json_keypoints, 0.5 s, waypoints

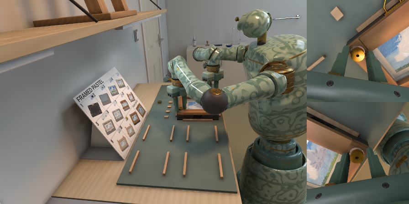R 356 -16 69, 1 2 -100, -76 -65 -2, 33. L 516 183 69, -1 0 -100, -78 -62 1, 33. Base. Camera 414 1149 531, 22 -89 -40, -98 -19 -10
{"right": {"points": [354.6, -18.6, 188.5, 376.1, 1.0, 69.1, 335.6, -33.7, 68.0]}, "left": {"points": [517.5, 182.6, 188.5, 495.1, 166.0, 68.8, 536.9, 199.2, 68.3]}, "base": [0.0, 0.0, 0.000]}

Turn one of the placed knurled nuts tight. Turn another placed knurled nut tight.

{"right": {"points": [354.0, -17.9, 188.0, 348.7, 10.0, 68.4, 361.9, -41.7, 67.7]}, "left": {"points": [517.9, 184.4, 189.0, 523.1, 158.8, 68.9, 510.7, 210.7, 69.2]}, "base": [0.0, 0.1, 0.000]}
